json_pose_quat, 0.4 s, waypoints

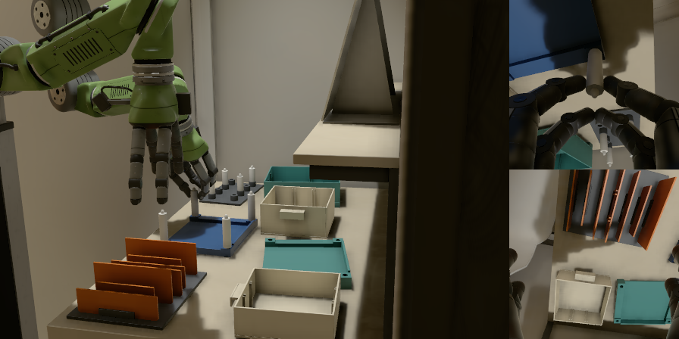R 448 -241 208, -1 0 -100, -21 98 0, 126, tips 18 -80 144, 18 81 143, -18 81 143, -18 -81 143. L 370 164 77, 12 33 -94, -94 35 0, 14, tips 19 15 146, 18 -15 146, -18 -6 146, -18 8 146. Base. Camera 794 -1053 447, -23 94 -25, 97 23 -2
{"right": {"position": [0.448, -0.241, 0.208], "rotation": [0.005, 0.107, -0.994, 0.001], "gripper": 0.126, "thumb": [0.018, -0.080, 0.144], "index": [0.018, 0.081, 0.143], "middle": [-0.018, 0.081, 0.143], "ring": [-0.018, -0.081, 0.143]}, "left": {"position": [0.370, 0.164, 0.077], "rotation": [0.148, -0.562, 0.808, 0.102], "gripper": 0.014, "thumb": [0.019, 0.015, 0.146], "index": [0.018, -0.015, 0.146], "middle": [-0.018, -0.006, 0.146], "ring": [-0.018, 0.008, 0.146]}, "base": [0.000, 0.000, 0.000]}

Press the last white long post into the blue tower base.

{"right": {"position": [0.471, -0.235, 0.212], "rotation": [0.002, 0.251, -0.968, -0.001], "gripper": 0.115, "thumb": [0.018, -0.069, 0.146], "index": [0.018, 0.062, 0.146], "middle": [-0.018, 0.062, 0.146], "ring": [-0.018, -0.062, 0.146]}, "left": {"position": [0.369, 0.164, 0.089], "rotation": [0.148, -0.562, 0.807, 0.102], "gripper": 0.030, "thumb": [0.019, 0.024, 0.146], "index": [0.018, -0.023, 0.146], "middle": [-0.018, -0.021, 0.146], "ring": [-0.018, 0.021, 0.146]}}
